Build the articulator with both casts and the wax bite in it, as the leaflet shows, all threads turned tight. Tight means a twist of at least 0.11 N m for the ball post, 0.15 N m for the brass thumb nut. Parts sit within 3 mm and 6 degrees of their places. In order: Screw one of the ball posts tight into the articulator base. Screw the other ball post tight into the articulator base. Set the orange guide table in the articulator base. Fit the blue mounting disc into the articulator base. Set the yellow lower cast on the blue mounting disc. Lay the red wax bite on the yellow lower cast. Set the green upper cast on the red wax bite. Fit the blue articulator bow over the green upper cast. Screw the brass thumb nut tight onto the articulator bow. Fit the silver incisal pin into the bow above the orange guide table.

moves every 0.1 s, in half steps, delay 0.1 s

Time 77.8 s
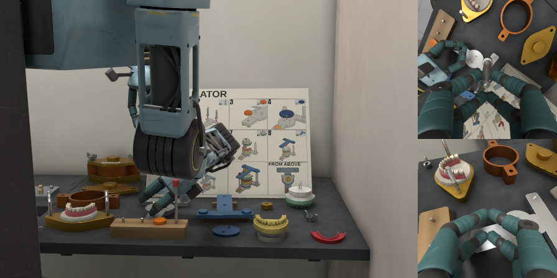C510 R463581529431567528538500593000t519495631i519508630m481507629r481494629e482530441 L460540554499600499446501584008t519511630i519487630m481494630r481504631e387480574

Rr500501500 L501620540501444498500
Ri500497499 L499610523503464500500
L501588511503478500500
L500554503
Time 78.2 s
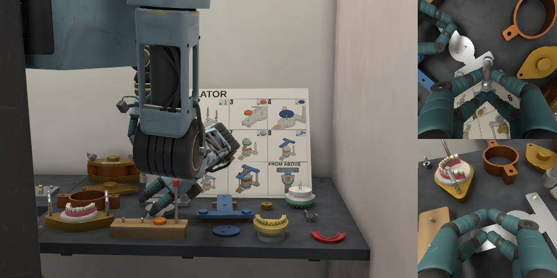C510 R463581529431567528538500593000t519495631i519508631m481507629r481493629e482530441 L460560562500600499421500562008t519511630i519487630m481494630r481504631e387488571

hold
Rm500499500
hold
hold
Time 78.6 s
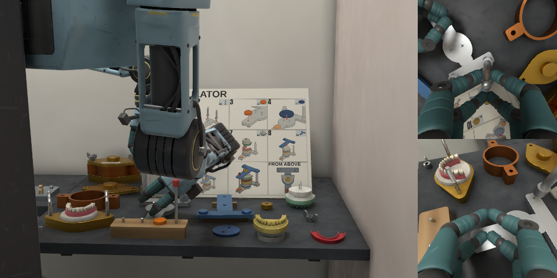C510 R463581529431567528538500593000t519495631i519508631m481507629r481493629e482530441 L460563562500600500420500561008t519511630i519487630m481494630r481504631e387489570

hold
hold
L501498498
L504498498
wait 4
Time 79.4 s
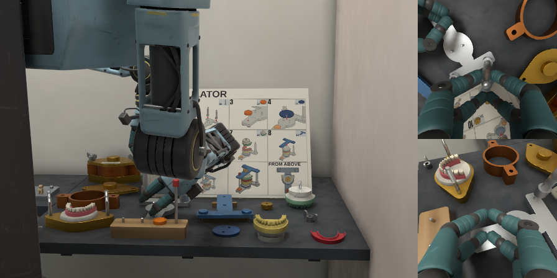C510 R463581529431567528538500593000t519495631i519508631m481507629r481493629e482530441 L461563561500600500421500561008t519511630i519487630m481494630r481504631e387489570

L498502499
L496506499
L496510499497500500500
L497512500
L498512499
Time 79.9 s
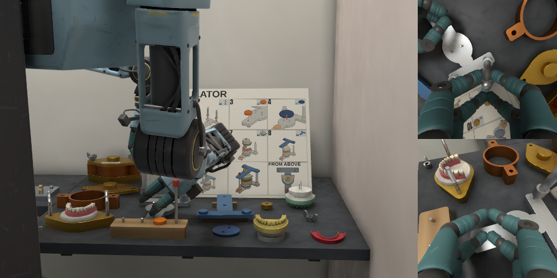C510 R463581529431567528538500593000t519495631i519508631m481507629r481493629e482530441 L460564561500600499421501561008t519511630i519487630m481494630r481504631e387490570

L501512498500500500500
L500510497
L501508498
L501506498
